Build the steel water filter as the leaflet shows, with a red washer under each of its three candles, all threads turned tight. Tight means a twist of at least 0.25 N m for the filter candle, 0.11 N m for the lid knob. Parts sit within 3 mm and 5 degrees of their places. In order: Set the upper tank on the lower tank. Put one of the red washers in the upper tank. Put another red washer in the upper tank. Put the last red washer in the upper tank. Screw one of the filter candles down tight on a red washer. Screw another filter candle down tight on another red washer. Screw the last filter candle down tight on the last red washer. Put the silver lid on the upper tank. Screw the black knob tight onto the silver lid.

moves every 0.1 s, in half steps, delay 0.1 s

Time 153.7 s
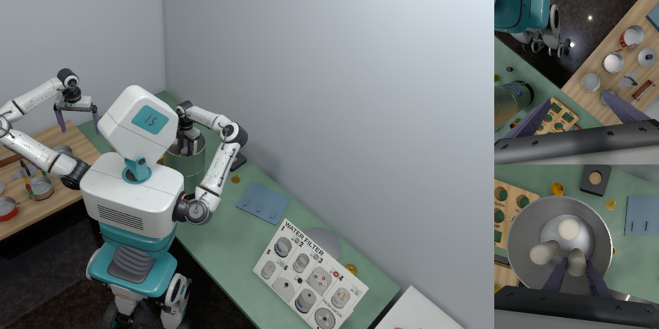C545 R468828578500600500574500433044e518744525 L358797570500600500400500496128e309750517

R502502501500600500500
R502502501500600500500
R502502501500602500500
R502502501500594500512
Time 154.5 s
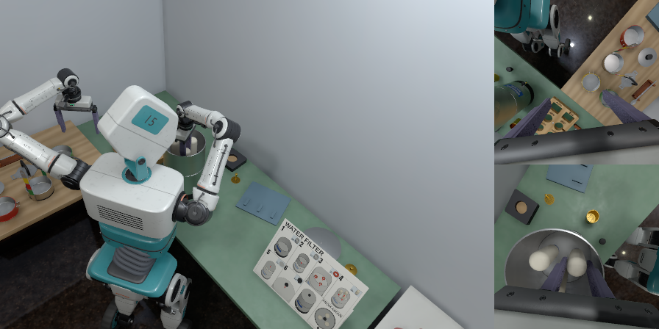C545 R468828578500600500471500404056e511736521 L358797570500600500400500496128e309750517

R498500499
R498498499500492500500
R500498500500458500500
R500500500500420500500
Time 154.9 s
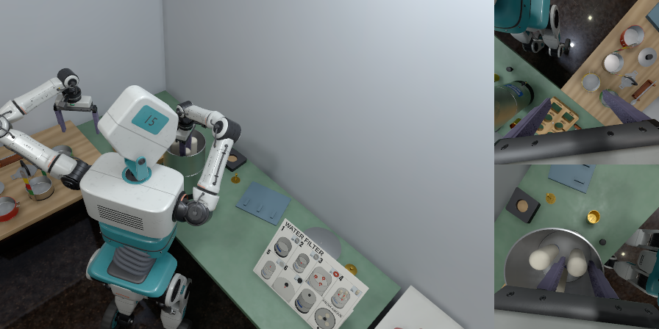C545 R468828578500600500478500403056e511736521 L358797570500600500400500496128e309750517

R502500501500402500500
R500500500500400500500
R500500500500400500500e518518506
R500500500501398498500
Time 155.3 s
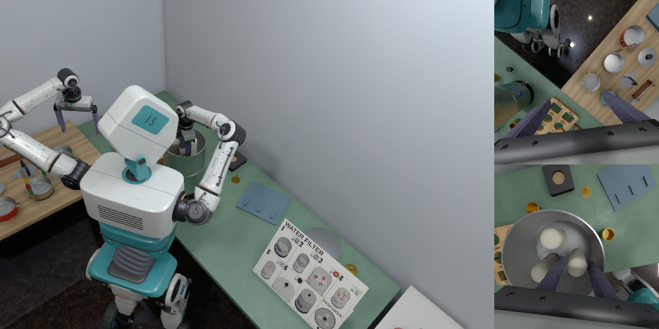C545 R468828578500600500548500412056e516741523 L358797570500600500400500496128e309750517

R500500500501398498500
R500502500500400500500
R500500500500400500500
R500500500500400500500
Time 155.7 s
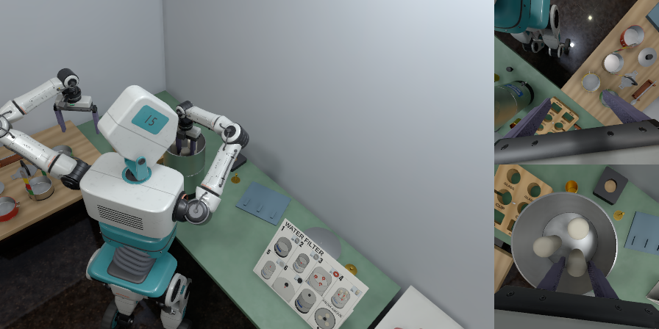C545 R468828578500600500595500470056e519746525 L358797570500600500400500496128e309750517

R500500500500400500500
R500500500500398500500e511518506
R500500500500398500500
R500500500500400500500
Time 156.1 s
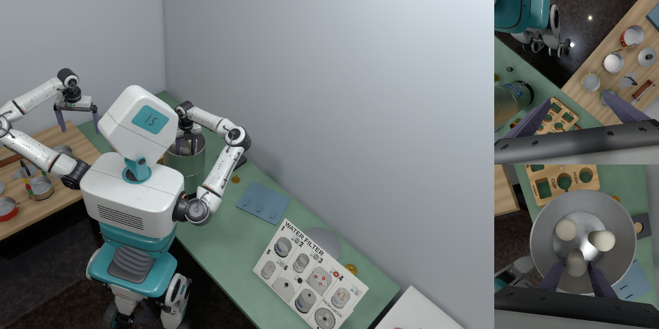C545 R468828578500600501590500544056e523751527 L358797570500600500400500496128e309750517

R500500500500400500500
R500500500500398500500
R500500500500398500500e503514505
R500500500500400500500
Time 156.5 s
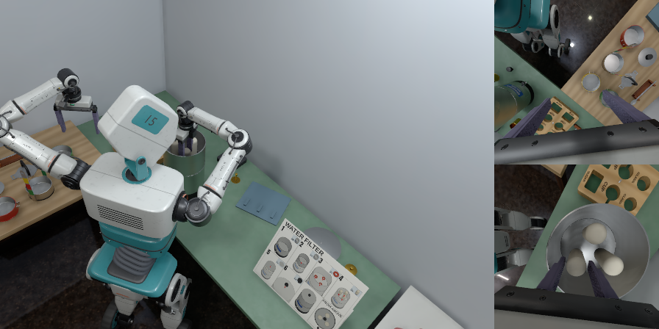C545 R468828578499600501534499594056e525756528 L358797570500600500400500496128e309750517

R500500500500400500500
R500502500500400500500
R500500500501400498500
R500500500501398498500
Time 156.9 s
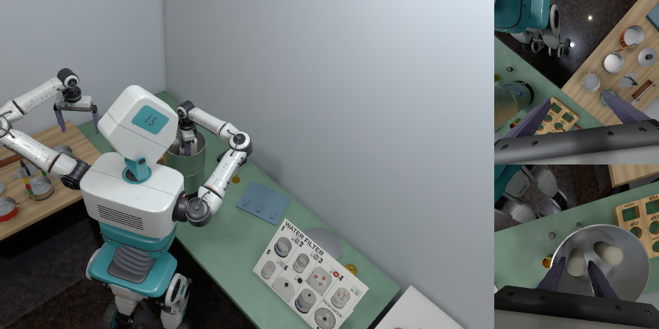C545 R468828578499600500460499592056e526759529 L358797570500600500400500496128e309750517

R500500500500398500500e502512504
R500500500500406500500
R500500500500442500500
hold
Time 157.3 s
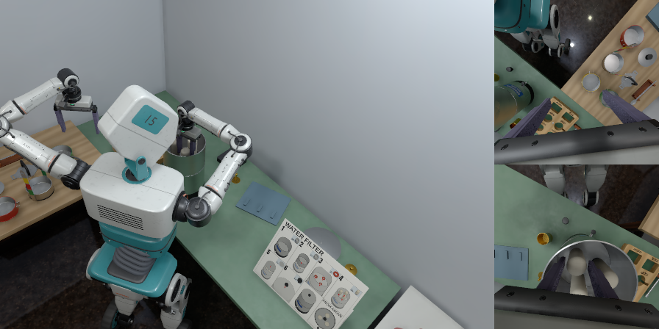C545 R468828578499600500410499544056e527762530 L358797570500600500400500496128e309750518

hold
R500500500500500500481
hold
hold
hold
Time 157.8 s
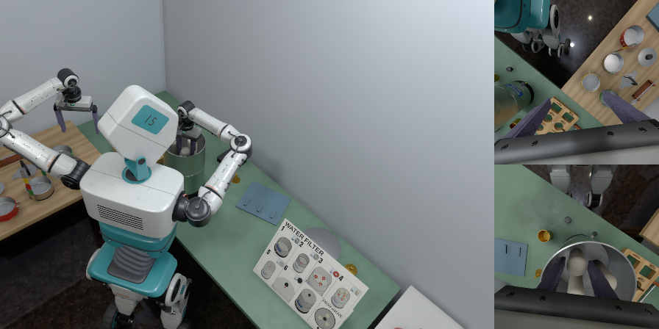C545 R468828578499600500409499540046e527763530 L358797570500600500400500496128e309750518

hold
hold
R500500500500542500492
R500502500500584500500
R500502500500600500500
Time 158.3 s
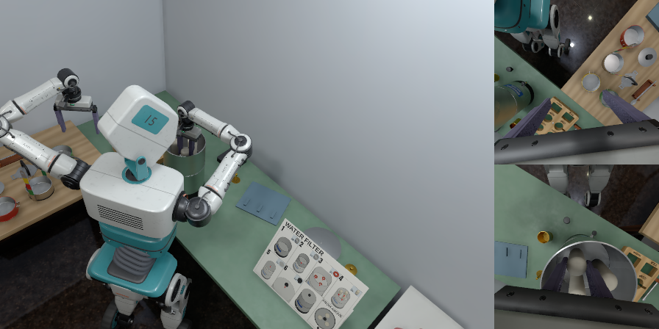C545 R468828578499600500414499551044e527763530 L358797570500600500400500496128e309750518

R500502500500602500500e494480495
R499502502500602500500
R499502502500600500500
R499502502499600502500
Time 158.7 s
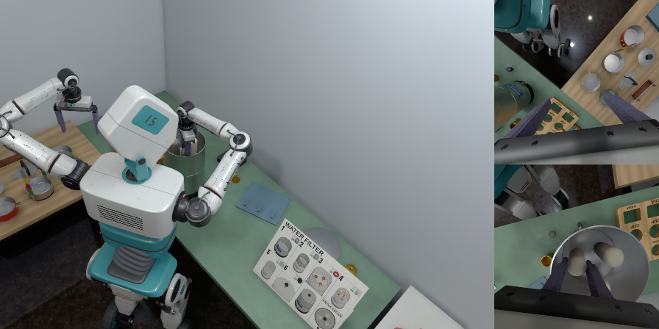C545 R468828578500600501473499596044e526759529 L358797570500600500400500496128e309750517

R499502502499602502500e494480495
R499502502499602502500
R499502502499602502500
R499502502499602502500
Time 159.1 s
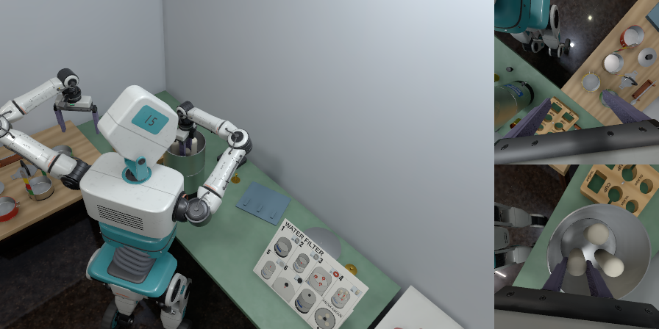C545 R468828578500600501547499588044e525755528 L358797570500600500400500496128e309750518

R499502502499600502500
R500502503500600503500e488476493
R500502503500602503500
R500502503502602501500
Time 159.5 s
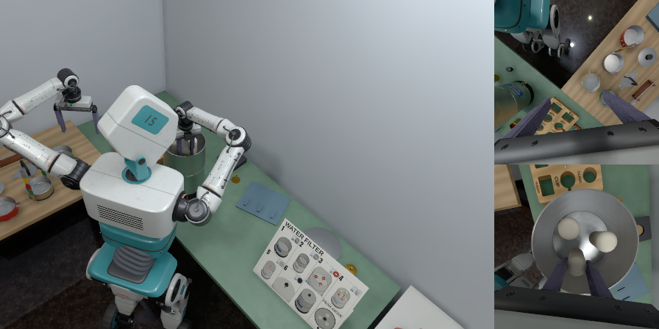C545 R468828578501600501595499531044e522750527 L358797570500600500400500496128e309750517

R500502503502602501500
R500502503502602501500
R500502503502602501500
R500502503502600501500
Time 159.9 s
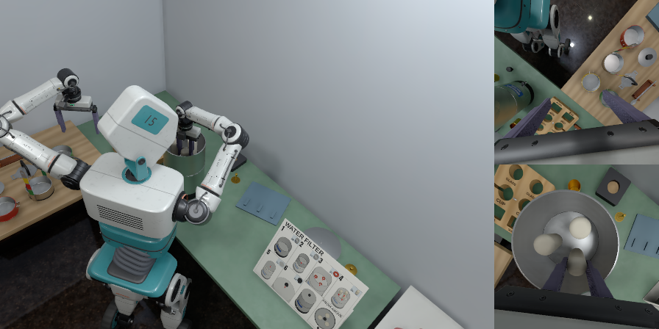C545 R468829578501600500590499456044e519746525 L358797570500600500400500496128e309750517

R500502503502600501500e480474490
R502502501502602501500
R502502501502602501500
R502502501502600501500
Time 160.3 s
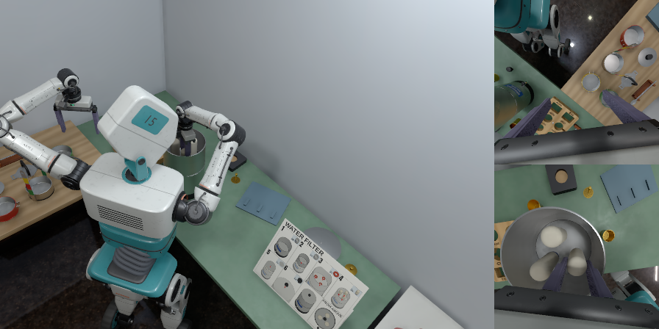C545 R468829578500600500535499406044e515741523 L358797570500600500400500496128e309750517

R502502501500594500512
R502502501500558500500
R502502501500520500500
hold
